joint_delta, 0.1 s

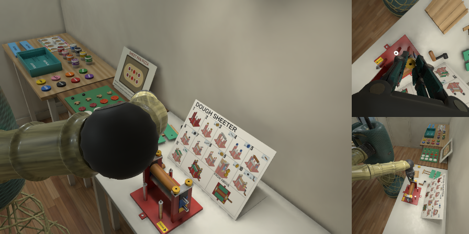R joints 125 42 48 126 -77 -63 -68, 588 -154 193, 0 1 -100, 66 75 0, 21. Torso joints 717. Base. Camera 342 -882 913, 36 73 -58, 91 -42 3

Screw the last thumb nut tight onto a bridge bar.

R517487478500509517766494 B500500500
